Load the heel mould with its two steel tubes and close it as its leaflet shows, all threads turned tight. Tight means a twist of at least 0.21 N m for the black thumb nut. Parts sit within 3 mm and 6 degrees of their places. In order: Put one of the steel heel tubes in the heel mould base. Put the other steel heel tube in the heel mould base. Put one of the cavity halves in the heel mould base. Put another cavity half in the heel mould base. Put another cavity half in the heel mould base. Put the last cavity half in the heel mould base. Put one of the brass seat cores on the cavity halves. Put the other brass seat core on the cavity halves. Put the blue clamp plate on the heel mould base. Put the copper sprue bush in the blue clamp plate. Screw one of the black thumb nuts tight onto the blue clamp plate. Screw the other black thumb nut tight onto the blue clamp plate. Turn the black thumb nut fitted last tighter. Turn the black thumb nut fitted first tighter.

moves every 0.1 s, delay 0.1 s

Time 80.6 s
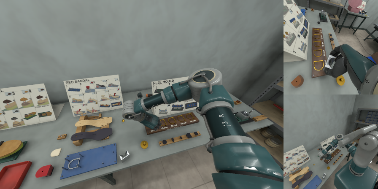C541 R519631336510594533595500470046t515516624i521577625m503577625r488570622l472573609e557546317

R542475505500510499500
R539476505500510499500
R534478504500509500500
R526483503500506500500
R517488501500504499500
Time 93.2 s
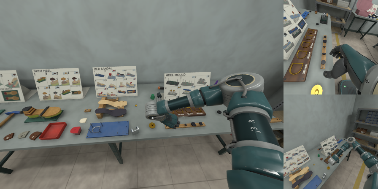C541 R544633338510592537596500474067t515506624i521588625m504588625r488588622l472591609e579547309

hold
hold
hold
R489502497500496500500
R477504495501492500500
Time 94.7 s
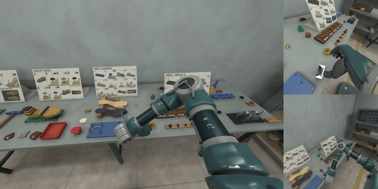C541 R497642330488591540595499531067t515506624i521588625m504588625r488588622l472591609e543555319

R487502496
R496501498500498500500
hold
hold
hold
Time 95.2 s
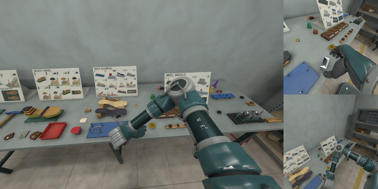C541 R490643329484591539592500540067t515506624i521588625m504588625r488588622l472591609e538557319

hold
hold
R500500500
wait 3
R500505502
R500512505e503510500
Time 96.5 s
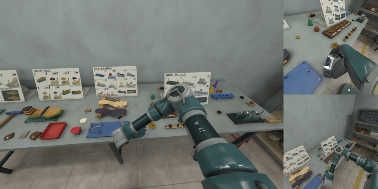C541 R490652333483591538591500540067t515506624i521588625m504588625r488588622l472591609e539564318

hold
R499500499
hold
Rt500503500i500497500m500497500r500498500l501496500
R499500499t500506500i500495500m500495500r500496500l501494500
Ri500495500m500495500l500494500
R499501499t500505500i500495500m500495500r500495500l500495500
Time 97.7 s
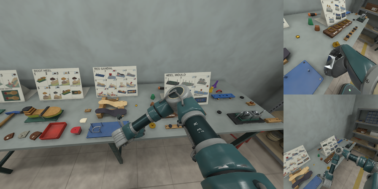C541 R490654334483591539591500540049t515514624i521578625m504578625r488578622l473577609e539565318

Rt501509499i500496499m500499499
Rt501517497i499492499m500497499
Rt501522496i499489498m500495499
Rm500494499
Rt501521496i500486498m500492499r500498500l500498500
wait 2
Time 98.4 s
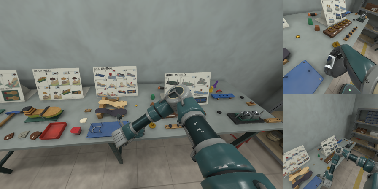C541 R490654334483591539591500540046t515517624i521577625m504578625r488572622l473574609e539565318

R503490499500503500500t502521496
R509481500500506500500
R524475503501511500500
R538476505500515500500
R548478506500518500500
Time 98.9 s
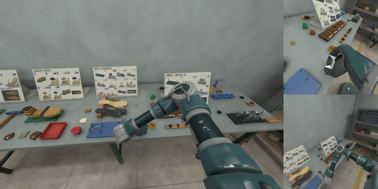C541 R497646335488591541596500529046t515517624i521577625m504578626r488571622l473573609e543562318

R551482506500519500500
R552483507500520500500
R552484507500520500500
R552484508500520499500
R552485507500520499500
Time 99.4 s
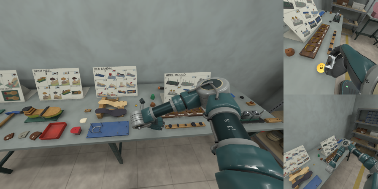C541 R525637339502591542600500494046t515517624i521577625m504578626r488571622l473573609e565555315

R552484508500520500500
R553484507500520500500
R553484507500520500500
R552485508500519500500
R552485508500519499500e527492481
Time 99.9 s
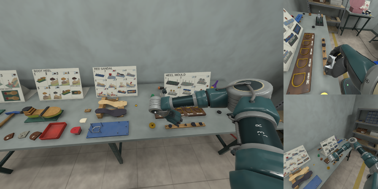C541 R553629343517591538591500459046t515517624i521577625m504578626r488571622l473573609e584551306

R552484508500520499500e522492483
R552484507500520500500e522494482
R553484507500520500500e519496483
R553486507500520500500
R553487508500519500500
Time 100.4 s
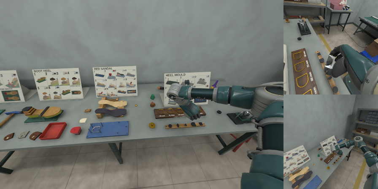C541 R582621348529591529570500429046t515517624i521577625m504578626r488571622l473573609e597547296

R551493508500518499500
R546500507500517499500
R531508504500514499500
R516512502501509500500
R505508500501504500500
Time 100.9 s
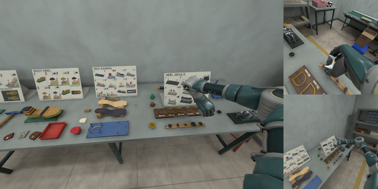C541 R605622351537591518546500411046t515517624i521577625m504578626r488571622l473573609e600549293

R501502499
hold
hold
B501498500
B503493500
B506485500
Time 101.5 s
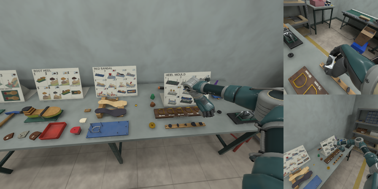C541 R606623351537591518544500410046t515517624i521577625m504578626r488571622l473573609e600550294

B509478500
B511471500
B514464500
B516459500
B517456500
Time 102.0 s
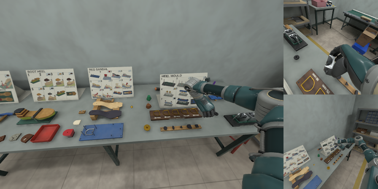C541 R607624351537591518544500410046t515517624i521577625m504578626r488571622l473573609e600550294

B518454500
B519452501
B519452501
B518453500
B517456500
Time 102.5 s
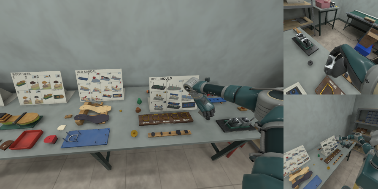C541 R606624351537591518544500410046t515517624i521577625m504578626r488571622l473573609e599550294

B516459500
B515464500
B512470500
B509477500
B506484500
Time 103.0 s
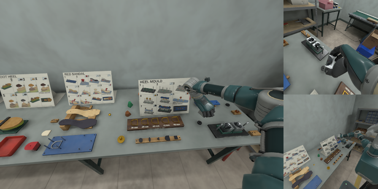C541 R606624351537591518544500410046t515517624i521577625m504578626r488571622l473573609e599550294

B504491500
hold
hold
Rt503521496i499487498m501492498
hold
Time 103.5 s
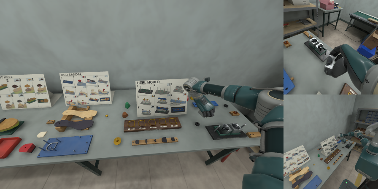C541 R606623351537591518544500410046t515517624i521577625m504578626r488571622l473573609e599550294

hold
hold
hold
hold
R506497494500502500500
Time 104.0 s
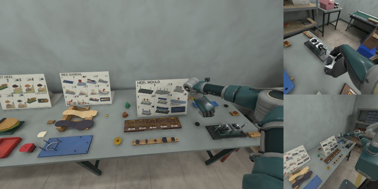C541 R606624351537591518544500410046t516517624i521577625m504578625r488571622l473573609e599550294

R515495490500505500500
R525493484500508500500
R532491480500510500500
R537490477500511500500
R539491476500512500500
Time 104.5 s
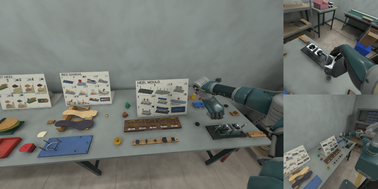C541 R616621345539591514535500406046t516517624i521577625m504578625r488571622l473573609e604550289

R540498476500512500500t501521496
R537507478500512499500
R527520483500512499500
R515528490500510500500
R505527496500506500500
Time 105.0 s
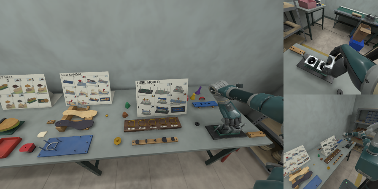C541 R636626334541591505511500401046t515517624i521577625m504578625r488571622l473573609e610552282

R500519498500503500500
R498508498
R499501498
hold
hold
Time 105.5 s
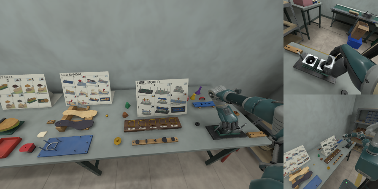C541 R637633333541591503507500400046t515517624i521577625m504578625r488571622l473573609e608557284

hold
hold
R498498498
R497498498
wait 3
R499501499499499500500
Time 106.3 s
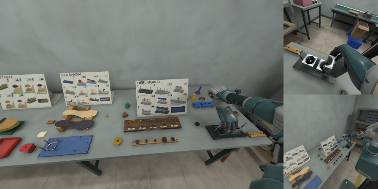C541 R637633333541591503507500400046t515517624i521577625m504578625r488571622l473573609e608556284

R500505500497499499500
R500511500
R499515499
R499518498499499500500
R499518498
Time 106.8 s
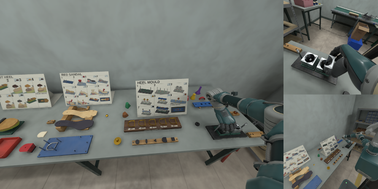C541 R637638333542591500508497400046t515517624i521577625m504578625r488571622l473573609e606559286

R499515499500500500500
R499511499
R499509499
R499508498
R499508498
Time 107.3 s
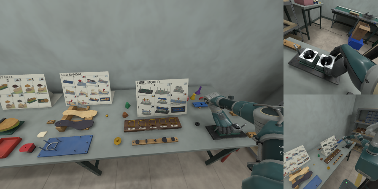C541 R638646333542591500508496400046t515516624i521577625m504577625r488571622l473573609e604564289

R499508498
R499504498
Rt500521496m500492498
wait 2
Rt500511499i500494499m500496499
Rt501500500i500499500m501500500
Rt500499500i500501500m500501500r500501500l500501500
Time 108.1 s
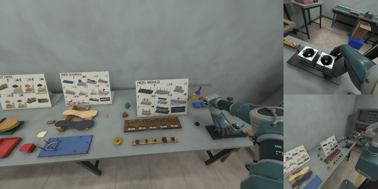C541 R638649333542591500508497400048t516515624i521578625m505578625r488571622l473573609e603565290

Rt500499500i500502500m500502500r500502500l500502500
Rt500499500i500502500m500502500r500503500l500503500
R499497499t500498500i500503500m500503500r500504500l500504500
R499488499t499491500i500508500m500508500r500512500l500513500e500493501
R497478499500499500500r500513500
R484474500500493500500r500512499
R470476501500486500500t500498500r500506499
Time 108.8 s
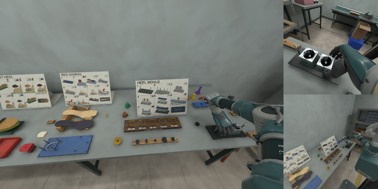C541 R638645333541591500509496400063t515507624i521586626m504586625r488583622l472586609e604562289

R460482503501482499500
R455488504501481499500
R452492505500481500500
R451494505500481500500
R451495504500481500500
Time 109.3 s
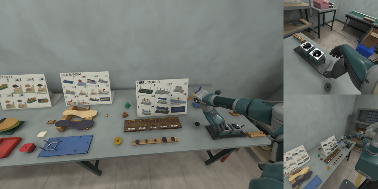C541 R618636336540591514539497408067t515505624i521587625m504587625r488589621l472588609e607555285

R452495504500480500500e491494511
R452495504500480500500e488494514
R452496505501481500500
R452496505501481500500
R453495505500480500500
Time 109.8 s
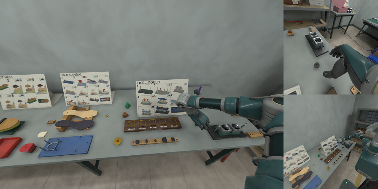C541 R592635340532591527569497428067t515505624i521587625m504587625r488589621l472588609e603553291

R454495504500481500500
R458496503500483500500
R467497503500487500500
R478498502500491500500
R489499500
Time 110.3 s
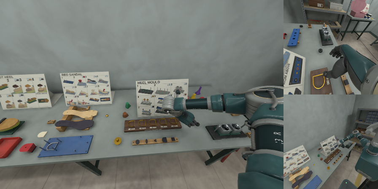C541 R570633343522591536588497453067t515505624i521587625m504587625r488589621l472588609e595552299

R496499499500498501500
hold
hold
hold
Rt500498500i500503500m500502500r500498500
Rt500493500i501509500m500506500r500484496l501494502
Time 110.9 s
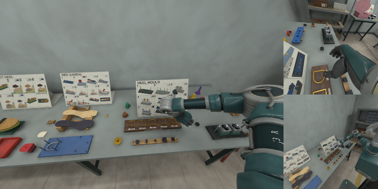C541 R567632343520591537590498457067t515505624i521587626m504587625r488589621l472588609e594551299

Rt500487499i502512500m501513500r501459478l504470498
Rt500485499i502515499m502516500r502457459l507451478
Ri502510499m502513500r502470455l505458454
Rt500494499l502481456
Rr501498488l499501475
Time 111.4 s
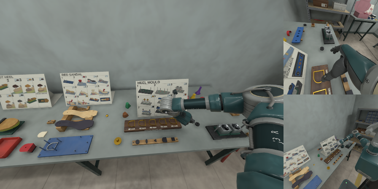C541 R567632343520591537590498457096t515489623i524606624m506605626r490540577l479536577e594551299

Rl500502493
R498500498t500507502i500497501m500497500r500501495l500501496
R492501497501497500500t500512502i500492501m500492500
R483502494501493500500t500511501i500489500m500489500e492497506
R473503491500489499500t500511500m500489500e489497509
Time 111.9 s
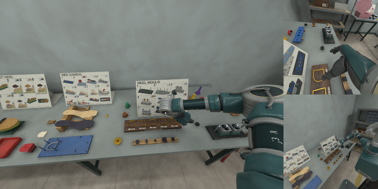C541 R566633343519591538591498459093t515493625i524600626m506603626r490540567l478539560e594552300

R465503490500485499500t500509499i500496498m500489499
R461505488500483500500t500510500i500494499m500488500
R459506487500482500500t500512500i500489500m500488500
R459506486500482500500t500512500i500488500m500488500
R458506487500482500500t500510500i500488500m500488500
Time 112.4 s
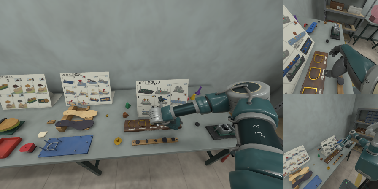C541 R548635338509590542599498484060t515510625i523586625m506584625r490540566l478539560e585552306

R458506488501482501500t500509500i500488500m500489500
R458506487501481501500t500502500i500498500m500498500
R459506487500481500500t501514497i499493499m500494498r500500498l501501498
R459505487500482500500t500502500i500497500m500498500r499500500l501500500
R458505487500482500500t500506499i500495499m500496499r500500499e470502511
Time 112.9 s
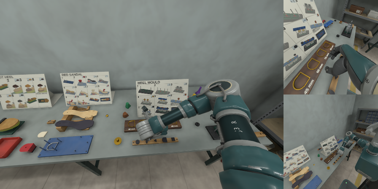C541 R526639332494590543598498518035t515523624i523573625m506572625r490540566l479539559e572556313

R458506488500482500500t501515496i500491498m500491498r500500498l500500498
R458505488500482500500t500498500i501500500m500501500r500500501l500500501
R459506488500482501500m500503501r500500501l500500501
R459506488500481501500t499489503
R459506488500481500500i500502501
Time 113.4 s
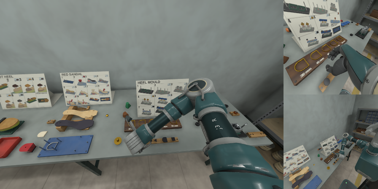C541 R502642325478590537585499552027t515527623i524569625m506569625r490540566l479539560e555557318

R458505488500482500500
R458505488500482501500
R459505488500481501500
R459506488500481500500e480507500
R461505489500483500500e483514498
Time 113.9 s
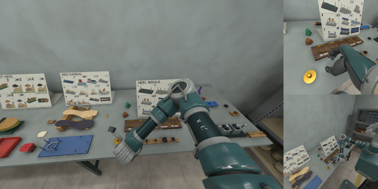C541 R480645319467590528562499578031t515524625i524570626m506570625r490540566l479539560e540559319

R464505490500485501500e487510499
R473504492501488501500e487504499
R481502494501491500500e490502499
R490501497e496500500
hold
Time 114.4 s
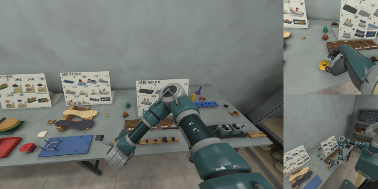C541 R465647315461590520544499590031t515524625i524570626m506570625r490540566l479539560e533563318

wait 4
R500500499
hold
hold
hold
R499506501
R497513503499500500500
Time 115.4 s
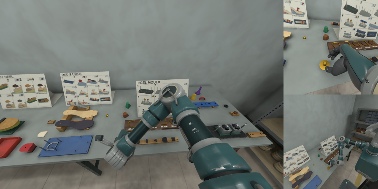C541 R465647315461590520544499590031t515524625i524570626m506570625r490540566l479539560e532563318

R494517505
R492518505
R492516503
R493512502
R496507501
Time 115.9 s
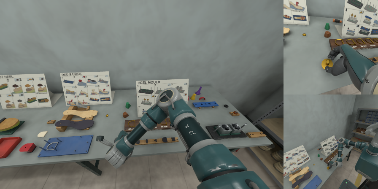C541 R462656317461590519544500590031t515524625i524570626m506570625r490540566l479539560e530569317

hold
hold
hold
R500500500t500507500i500494500m500496501
hold
R500500500t500507500i500493500m500495500
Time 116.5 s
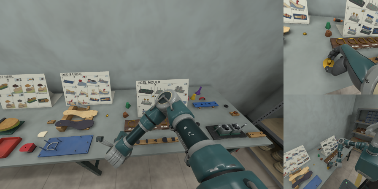C541 R461658318461590519544500590029t515525625i524569626m506569625r490540566l479539560e529570317

Rt500505500i500493500m500494500
Rt500505500i500493500m500494500
Rt500503500i500493500m500495500
Rt500500499i500493499m500494499
Ri499498499m500494499
